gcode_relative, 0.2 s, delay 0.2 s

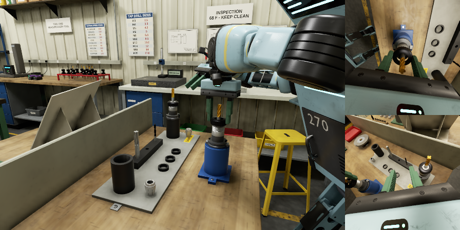R 507 -279 262, 74 34 -58, 42 -91 0, 36. L 441 -35 195, -1 1 -100, 83 -56 -2, 49. Camera 598 583 393, -1 -96 -29, -100 2 0

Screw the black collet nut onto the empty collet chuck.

T2 G91 G1 X-0.2 Y0.4 Z-0.5 A0.0 B0.0 C0.0 S39.3
